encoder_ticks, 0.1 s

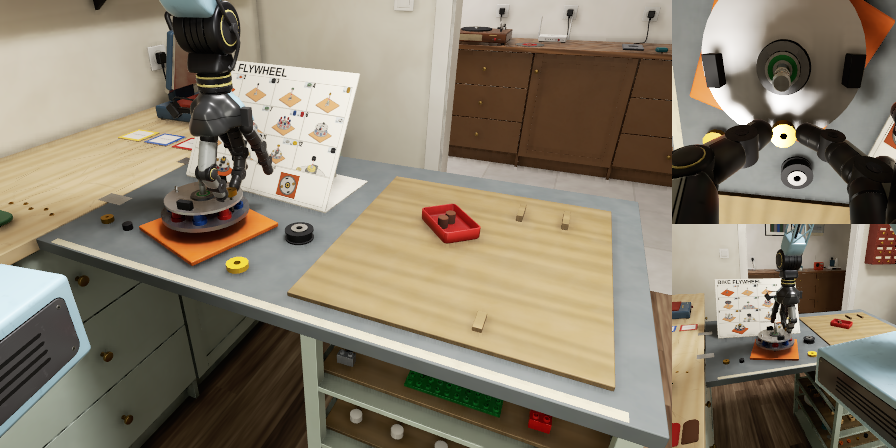R joints -6 37 -5 110 5 34 3, 679 24 107, -1 0 -100, 100 -9 -1, 21, tips 0 -23 176, 30 103 173, 0 21 178, -30 103 172. Torso joints 549. Camera -69 -413 474, 84 25 -48, 28 -96 -2
1983,2464,1996,3301,2109,2433,2081,21,0,-23,176,30,103,173,0,21,178,-30,103,172,549

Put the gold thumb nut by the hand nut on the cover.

1984,2468,1997,3301,2110,2429,2080,6,0,-20,175,30,104,172,0,16,176,-30,104,172,549
